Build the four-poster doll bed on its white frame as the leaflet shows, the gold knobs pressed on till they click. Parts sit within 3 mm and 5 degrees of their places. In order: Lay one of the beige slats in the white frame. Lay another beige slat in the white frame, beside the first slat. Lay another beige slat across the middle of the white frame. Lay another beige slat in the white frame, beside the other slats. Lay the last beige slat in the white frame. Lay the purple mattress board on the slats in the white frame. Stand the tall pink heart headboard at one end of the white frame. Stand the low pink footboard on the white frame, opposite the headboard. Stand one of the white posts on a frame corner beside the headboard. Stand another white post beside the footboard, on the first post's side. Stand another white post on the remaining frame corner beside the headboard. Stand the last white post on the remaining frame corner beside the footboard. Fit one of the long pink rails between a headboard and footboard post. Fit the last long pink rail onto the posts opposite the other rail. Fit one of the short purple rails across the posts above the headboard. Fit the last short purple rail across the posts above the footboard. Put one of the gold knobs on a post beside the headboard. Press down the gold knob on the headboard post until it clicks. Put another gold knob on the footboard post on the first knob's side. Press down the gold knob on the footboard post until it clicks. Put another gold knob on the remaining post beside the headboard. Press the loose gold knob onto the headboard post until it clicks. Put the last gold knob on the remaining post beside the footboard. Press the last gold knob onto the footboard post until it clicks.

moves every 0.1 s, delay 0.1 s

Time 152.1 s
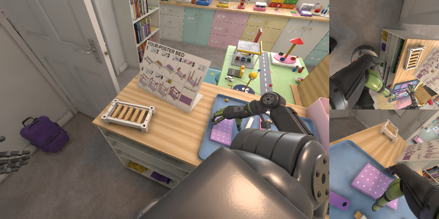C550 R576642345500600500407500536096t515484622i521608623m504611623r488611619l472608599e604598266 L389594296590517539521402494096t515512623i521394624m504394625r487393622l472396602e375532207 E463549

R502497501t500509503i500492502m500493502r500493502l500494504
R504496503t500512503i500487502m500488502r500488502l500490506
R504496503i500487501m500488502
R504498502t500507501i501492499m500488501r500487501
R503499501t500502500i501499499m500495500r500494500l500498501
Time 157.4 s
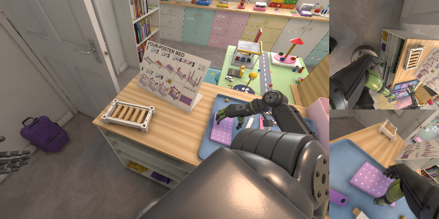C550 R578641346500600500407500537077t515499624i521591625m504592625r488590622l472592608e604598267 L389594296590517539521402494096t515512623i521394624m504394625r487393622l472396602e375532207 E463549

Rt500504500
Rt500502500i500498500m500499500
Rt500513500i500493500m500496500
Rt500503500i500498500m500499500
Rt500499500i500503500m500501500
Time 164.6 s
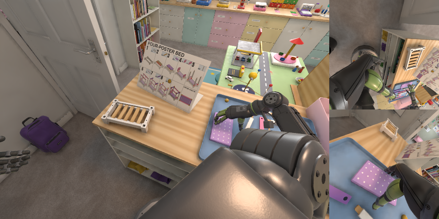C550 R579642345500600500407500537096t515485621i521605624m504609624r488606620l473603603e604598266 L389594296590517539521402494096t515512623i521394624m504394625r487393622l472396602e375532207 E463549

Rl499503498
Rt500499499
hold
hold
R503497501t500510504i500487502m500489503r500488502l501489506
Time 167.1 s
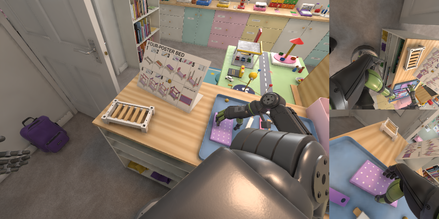C550 R578644346500600500407500536068t515505625i521588626m504588625r488589621l473588610e603599267 L389594296590517539521402494096t515512623i521394624m504394625r487393622l472396602e375532207 E463549

R500502499
hold
hold
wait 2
R503500498
R506500497
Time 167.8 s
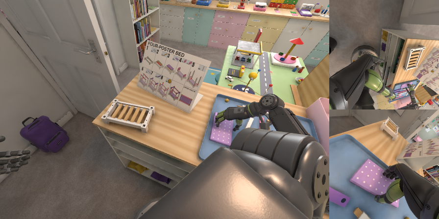C549 R578646346500600500407500537068t515505625i521588626m504588625r488589621l473588610e603600267 L389594296590517539521402494096t515512623i521394624m504394625r487393622l472396602e375532207 E463549

R508500497
R507500497
R505497497m501498500
R501493498t500492499i500508499m501506500r500507500l499510496
R496489500t500481498i500519498m500519499r500519500l499518492
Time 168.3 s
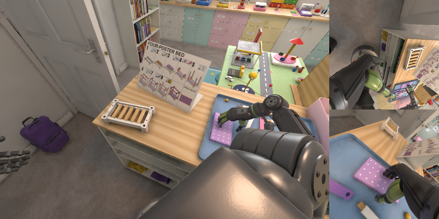C550 R582645345500600500407500537068t515505625i521588626m504589625r488589621l473588610e603599266 L389594296590517539521402494096t515512623i521394624m504394625r487393622l472396602e375532207 E463549

R492488501t500479496i500519497m500521498r500520498l498521489
R489492501i500513497l499514492
R489498501i500504498r500505498l499507495e501498502
Rt500498499i500505497
R498499500t501499500
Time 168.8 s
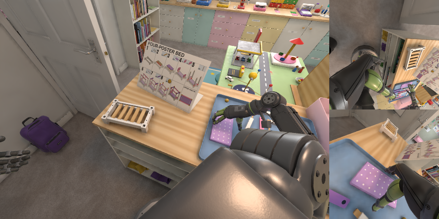C550 R577642346500600500407500536096t515483621i521606624m504610623r488610620l472606601e604598266 L389594296590517539521402494096t515512623i521394624m504394625r487393622l472396602e375532207 E463549

Rt500499500
Rt500501500
R500499499t499501500
hold
R501499499t500505502i500494502m500494502r500495502l500494503
R503497500t500512503i500487502m500488502r500489502l500490506
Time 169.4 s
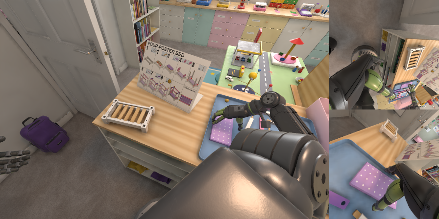C550 R577642346500600500407500537096t515484621i521607624m504610623r488610620l472606601e604598267 L389594296590517539521402494096t515512623i521394624m504394625r487393622l472396602e375532207 E463549

R505495501t500512503i500487501m500488501r500489502l500490505
R504496501i501491500m500488501r500487501
R501498500i501499499m500495500r500495500l500498501
Rt500506500i500498500m500495500r500496500l500498501
Ri500496500m500495500r500496500l500496502
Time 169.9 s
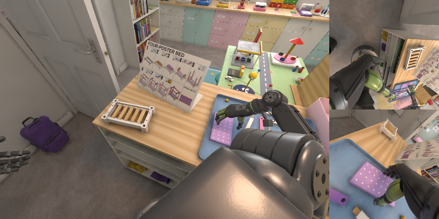C550 R578641346500600500407500537082t515497624i521593626m505595625r488595622l472595607e605597267 L389594296590517539521402494096t515512623i521394624m504394625r487393622l472396602e375532207 E463549

Rr500495500l500497501
Rt500505500m499496500r500495500l500498501
Rt500507501i500497500
Rt500503500i500499500
Rt500508500i500496500m500498500
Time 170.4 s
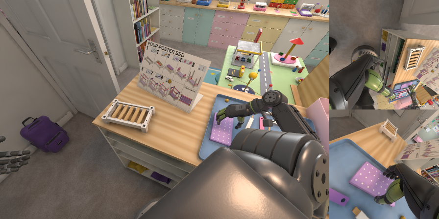C550 R578641346500600500407500537069t515504625i521588626m504589625r488590622l472590609e605597267 L389594296590517539521402494096t515512623i521394624m504394625r487393622l472396602e375532207 E463549

Rt500499500i500501500m500499500
hold
Rt500496500
hold
hold
R500503499
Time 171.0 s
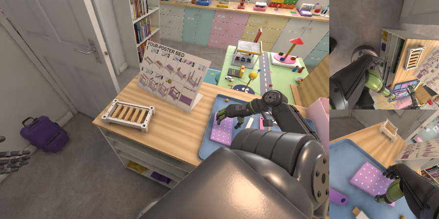C550 R578641346500600500407500537068t515505625i521588626m504588625r488589622l472591609e605597267 L389594296590517539521402494096t515512623i521394624m504394625r487393622l472396602e375532207 E463549

R500506499
R500508499
R500509500
R501508500
R501505499
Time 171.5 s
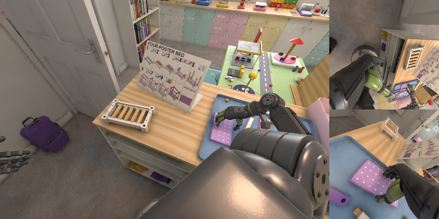C550 R578645346500600500407500537068t515505625i521588626m504588625r488589622l472591609e604598267 L389594296590517539521402494096t515512623i521394624m504394625r487393622l472396602e375532207 E463549

R500502499
Rm500501500
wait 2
Rm501501501
hold
R503500498
R506500497
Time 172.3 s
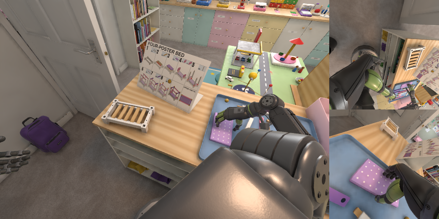C549 R579646346500600501407500537068t515505625i521588626m504588625r488589622l472591609e603599267 L389594296590517539521402494096t515512623i521394624m504394625r487393622l472396602e375532207 E463549

R507501496499500500500m500501500
R507500496m500499500
R506497497
R502494498t500493500i500508500m500506500r500507500l500506498
R496489500t500482498i500519498m500519499r500518499l500512494
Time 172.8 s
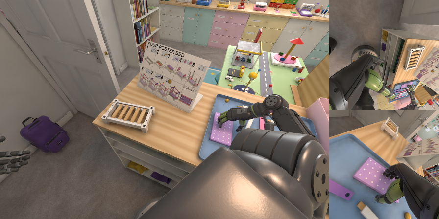C550 R581645345500600500407500537071t515504625i521590626m504590626r488590622l472592608e604598266 L389594296590517539521402494096t515512623i521394624m504394625r487393622l472396602e375532207 E463549

R492487500t500480496i500520496m500520497r500521498l500514493
R490492500
R490498501r500506498
R493500501l500504498
Rl499504497
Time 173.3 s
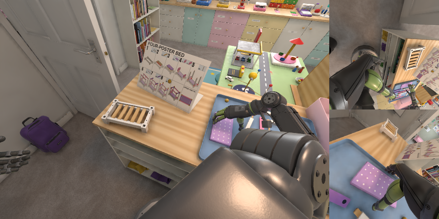C550 R577642346500600500407500537096t515484621i521609622m504610623r488611619l472606601e604598267 L389594296590517539521402494096t515512623i521394624m504394625r487393622l472396602e375532207 E463549

Rl500502498
hold
hold
R495500495t500502501r500498501l500499501
R491501491t500509502i500497501m500498500
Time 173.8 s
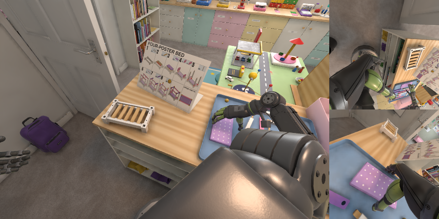C550 R577642346500600500407500537096t515484621i521610622m504610623r488611619l472608599e604598267 L389594296590517539521402494096t515512623i521394624m504394625r487393622l472396602e375532207 E463549

R493502493t500503501i500499500m500499500
R497503497t500510503i500496502m500497501
R500506499t500515503i500492502m500496501
R500509500t500518503i500491503m500495501
R500510500t500494498i500503499m500502500
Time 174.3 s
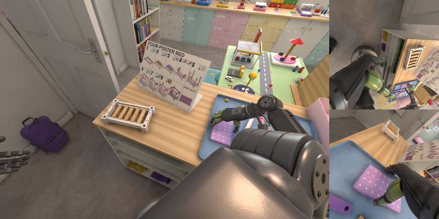C550 R574645343500600500407500537091t515499625i521603624m504606624r488609620l472607600e603599264 L389594296590517539521402494096t515512623i521394624m504394625r487393622l472396602e375532207 E463549

R500509499t500483496m500503500
R500507499t500481496
R501506499t500485496
Rt501489497i500501500
hold
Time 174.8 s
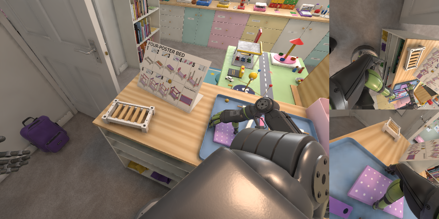C549 R574648344501600500407501536096t515486621i521608623m504608624r488609620l472607600e603600265 L389594296590517539521402494096t515512623i521394624m504394625r487393622l472396602e376532208 E463549

hold
hold
R502502498t501500500
Ri500501499m500502499r500502499l500502499
R502498499t501501500
R501494499
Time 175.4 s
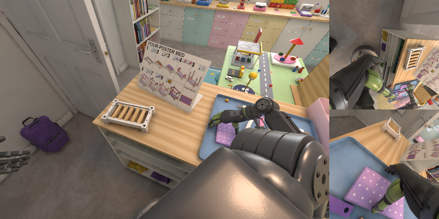C549 R574648344501600500407501536096t515480620i521609622m504609623r488610620l472608600e603600265 L389594296590517539521402494096t515512623i521394624m504394625r487393622l472396602e375532208 E463549

R501490499t501501500
R500487499t500502501
R500490499t499502501
Rt499502501
hold
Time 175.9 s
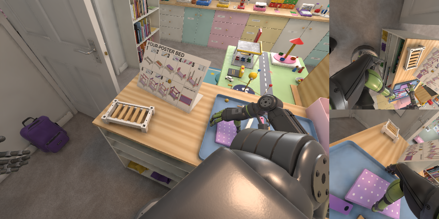C550 R574644343500600500407500537096t515482621i521610622m504610623r488611619l472609599e603599264 L389594296590517539521402494096t515512623i521394624m504394625r487393622l472396602e375532207 E463549

Rt500501500
hold
R505496500501498500500
R510493501501496500500
R513494501500496500500
R512497500
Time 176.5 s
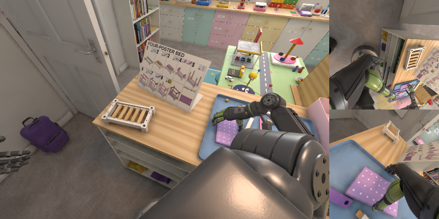C550 R578642344500600500405500532096t515484621i521610622m504610623r488611619l472609599e604598266 L389594296590517539521402494096t515512623i521394624m504394625r487393622l472396602e375532207 E463549

R508499500
hold
hold
R500507499
R500514499
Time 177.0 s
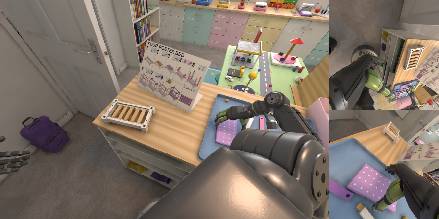C550 R580642344500600500405500532096t515484621i521610622m504610623r488611619l472609599e605597266 L389594296590517539521402494096t515512623i521394624m504394625r487393622l472396602e375532207 E463549

R500514499
R500510500
R500506499
R500503499
R500501499
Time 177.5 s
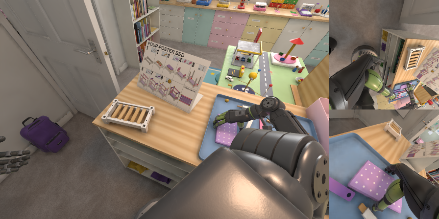C550 R580648344500600500405500532096t515484621i521610622m504610623r488611619l472609599e603599266 L389594296590517539521402494096t515512623i521394624m504394625r487393622l472396602e375532207 E463549

hold
hold
Rt500504502i500497502m500496502r500495502l500493504
hold
Rt500504502i500496502m500496502
Rt500504502i500496502m500496501r500497501l500500501
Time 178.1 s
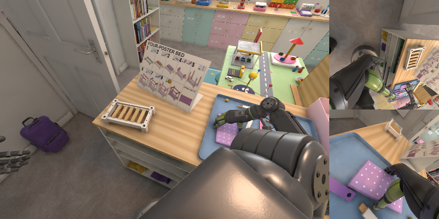C550 R580649344500600500405500532096t515487622i521607623m504607624r488607621l472602603e603599266 L389594296590517539521402494096t515512623i521394624m504394625r487393622l472396602e375532207 E463549

Ri500496502m500496501r500494500
Rt500504501i500499500m500494500r500494500
Rt500499500i500502499r500495500l500496502
Ri500501500m499500500r500499500
Rt499506502i500498501r500498501l500498501
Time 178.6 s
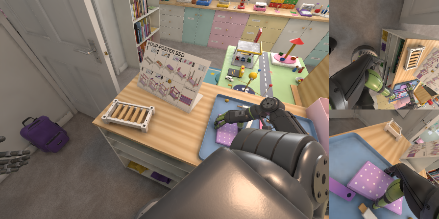C550 R580649344500600500405500532096t516486622i521604625m504602625r488601621l472598606e603599266 L389594296590517539521402494096t515512623i521394624m504394625r487393622l472396602e375532207 E463549

Rt499512503i500495501m500500501
Rt500513503i500493502m500497500r500497501
Rr500498500
R500498499t500512503
R500491499
R498481500i500496501r500498500
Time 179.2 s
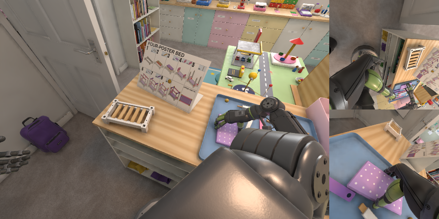C550 R580648344500600500405500532096t515488623i521602625m504602625r488601621l473597606e603599266 L389594296590517539521402494096t515512623i521394624m504394625r487393622l472396602e375532207 E463549

R490472501r500497501
R482466503500502500500
R468470505500506500500
R457477507500510500500
R451487508500514500500r500499500
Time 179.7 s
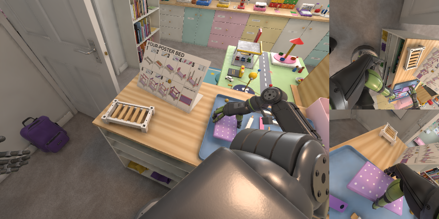C550 R572635346500600500407500536096t515488623i521602625m504601625r487601622l472597606e605597267 L389594296590517539521402494096t515512623i521394624m504394625r487393622l472396602e375532207 E463549

R451494508500517500500
R452497508501518500500
R454498508501519501500
R454498508501519501500
R454498507501519501500
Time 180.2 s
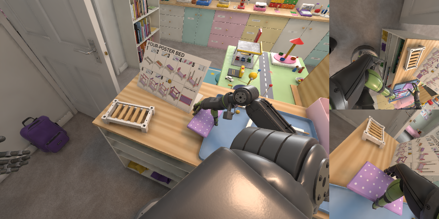C550 R546632350500600500422500563096t515488623i521602625m504601625r487601622l473597606e601601274 L389594296590517539521402494096t515512623i521394624m504394625r487393622l472396602e375532207 E463549

R454499507500519500500
R454499507500519500500
R455498508501519500500
R455498508501519501500
R455498507501519501500
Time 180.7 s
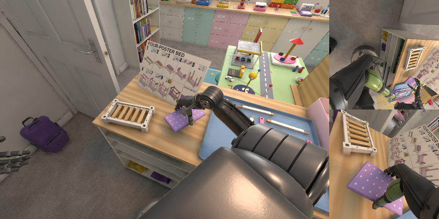C550 R520632355501600500449501586096t515488623i521602625m504601625r487601622l473597606e588610290 L389594296590517539521402494096t515512623i521394624m504394625r487393622l472396602e375532207 E463549

R454498507501518500500
R454498507500518500500
R454498507500518500500
R455498507501518500500
R455498507501518500500
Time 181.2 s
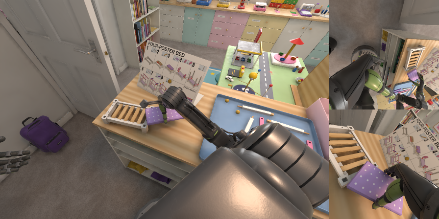C550 R495631359500600499482501598096t515488623i521602625m504601625r487601622l473597606e559620304 L389594295590517539521402494096t515512623i521394624m504394625r487393622l472396602e376532207 E463549

R454499507501518500500
R453499508501518500500
R451499508501516501500
R450499508501513501500
R455501508500508500500
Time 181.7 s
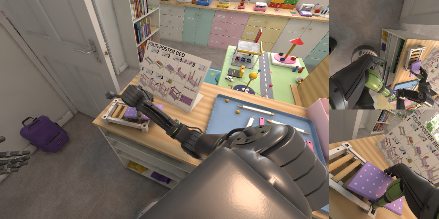C550 R469632364500600500516500599096t515488623i521602625m504601625r487601622l473597606e526618309 L389594295590517539521402494096t515512623i521394624m504394625r487393622l472396602e376532207 E463549

R462503507500504500500
R474507505
R485508503
R494505501
hold
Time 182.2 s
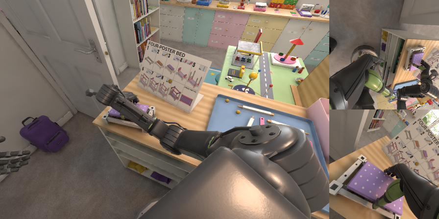C550 R450635368501600500524500597096t515488623i521602625m504601625r487601622l473597606e509611309 L390594295590517539521402494096t515512623i521394624m504394625r487393622l472396602e376531207 E463549

hold
Ri499498501m501498501
hold
hold
R502499500t499511503i500495502
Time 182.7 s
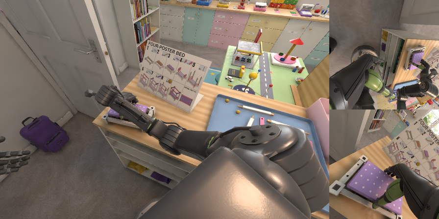C550 R450635368500600500524500597096t516489623i521603625m504602626r487602621l473597606e509612309 L389594295590517539521402494096t515512623i521394624m504394625r487393622l472396602e376531207 E463549

R503499500
hold
R502499500
hold
hold
R502500501500501502500
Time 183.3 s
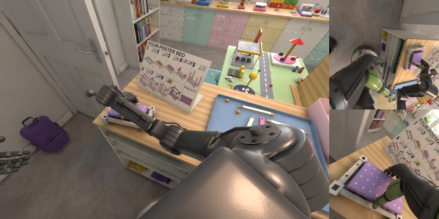C550 R450635368500600500524500597096t515488623i521603625m504602626r487602621l473597606e509612309 L389594295590517539521402494096t515512623i521394624m504394625r487393622l472396602e376532207 E463549

R502501502499500503500
R502504501
R501507500500500501500
R501506499
R501503499
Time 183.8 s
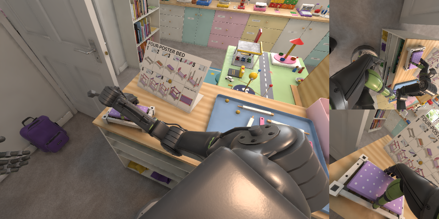C550 R450638368497600499524501597096t515488623i521603625m504602626r487602621l473597606e510613309 L389594295590517539521402494096t515512623i521394624m504394625r487393622l472396602e376531207 E463549

R501502500
Rt500508502i500498501m499498500r501498500
R502500500t500503501i500499500m500499500r500499500l500501500
Rt500499500i500501500m500501500r500501500
Rt500497499i500503499m501503500r500503500l500503499
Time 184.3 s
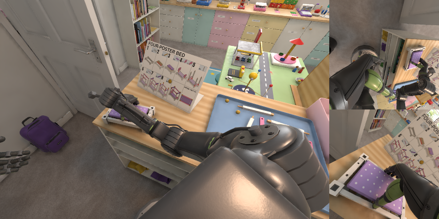C550 R450639368497600499524501597096t515487623i521603625m504602626r488602621l472598606e510613308 L389594295590517539521402494096t515512623i521394624m504394625r487393622l472396602e376532207 E463549

Rt500495498i500505498m500505499l500504498
Rt500496498i500503498m500505498r500505500l500504498
Rt500498499i500502499r500506499l500508495
Rt500501500i500504498m500502499
Rl499506496
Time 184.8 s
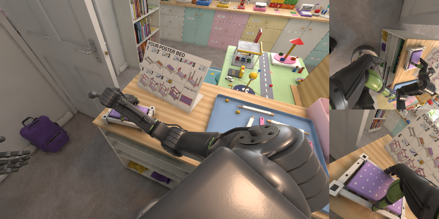C550 R450639368497600499524501597096t515483621i521604625m504608624r488609621l473604603e510613308 L389594295590517539521402494096t515512623i521394624m504394625r487393622l472396602e376532207 E463549

Rt501501500m500501500l499504498
hold
R501499499l499503498
Rl500500499
Rl500499500
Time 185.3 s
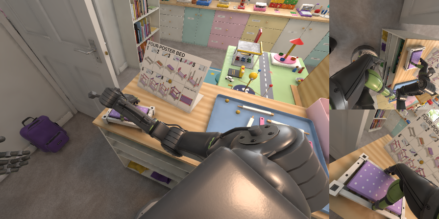C550 R450639368497600499524501597096t516485621i521605624m504609624r488610620l472608600e510613308 L389594295590517539521402494096t515512623i521394624m504394625r487393622l472396602e376532207 E463549

Rt499500500i500505498
hold
Rt499500500
R501498500
R501493500
R501487500
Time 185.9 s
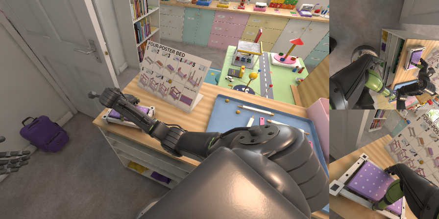C550 R450638368497600499524501597096t515485621i521607624m504609624r488610620l472607600e510613309 L389594295590517539521402494096t515512623i521394624m504394625r487393622l472396602e376532207 E463549

R501485500
R502487500
R502491500
hold
hold
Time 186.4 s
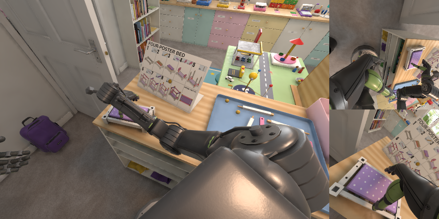C550 R450633368497600499524501597096t515485621i521607624m504609624r488610620l472607600e509612310 L389594295590517539521402494096t515512623i521394624m504394625r487393622l472396602e376532207 E463549

hold
Ri500502499m500499500
Ri499501499m500485500r500491501l500499501
Rt500502501i497500500m500452487r500461497l502479508
Ri495500500m501440463r502435472l505447500
Rt500503501m502455455r502444452l507435472
R501499499t500502501m502480468r503470454l505455455
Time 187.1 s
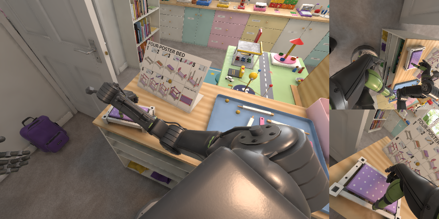C550 R450633368497600499524501597078t515486622i517606624m505554601r487556607l474569606e509612310 L389594295590517539521402494096t515512623i521394624m504394625r487393622l472396602e376532207 E463549

Rl503483463
Rm500498493
Rr500500494l501500494
Rm500500496r500500498l501500498
Rr500500498l501500498
